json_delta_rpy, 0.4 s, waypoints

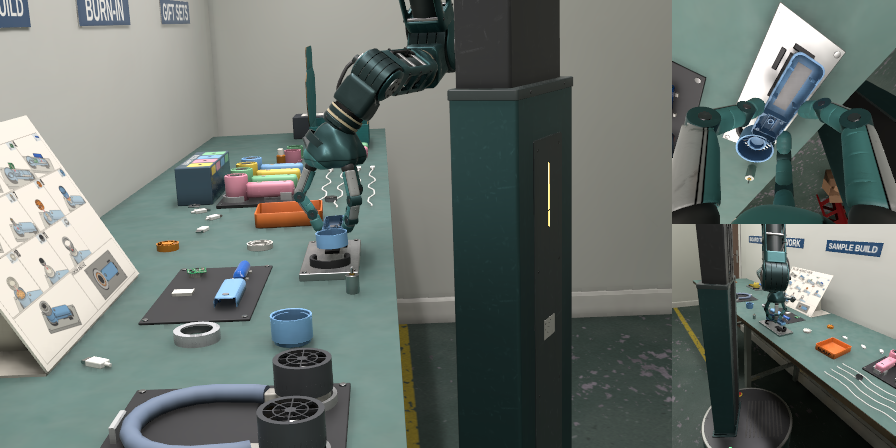R 131 123 64, 0 0 -100, -86 -51 0, 39, tips 0 -32 152, 22 13 151, -22 13 151. Base. Camera -669 1327 379, 54 -81 -21, -84 -55 -5

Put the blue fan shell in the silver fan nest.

{"arm": {"position": {"x": 1.1, "y": 4.9, "z": -8.9}, "rotation": {"roll": -0.1, "pitch": -1.0, "yaw": 0.0}, "grip": 0.16, "thumb": {"thumb_x": 0.0, "thumb_y": 9.8, "thumb_z": -2.9}, "index": {"index_x": -5.8, "index_y": -3.7, "index_z": -2.7}, "middle": {"middle_x": 5.8, "middle_y": -3.2, "middle_z": -2.7}}, "base": {"forward": 0.1, "left": 0.0, "turn_left": 0.0}}
